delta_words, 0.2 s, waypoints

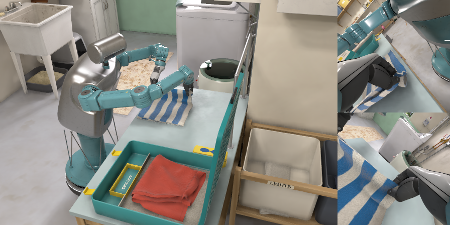R 80 1029 1652, 0 100 0, 32 0 95, 0, tips 18 43 122, 21 59 126, 4 55 124. L -120 1027 1729, -2 100 -3, 32 3 95, 0, tips 18 -42 122, 20 -57 126, 4 -54 124. Base. Camera 1893, -2 57 82, 100 4 0

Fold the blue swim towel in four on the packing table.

R left 3 up 8 near 8t501528485i499474488m500490495 L left 3 up 8 near 7 tipaway 0t502471485i499523489m501510495 B500500500
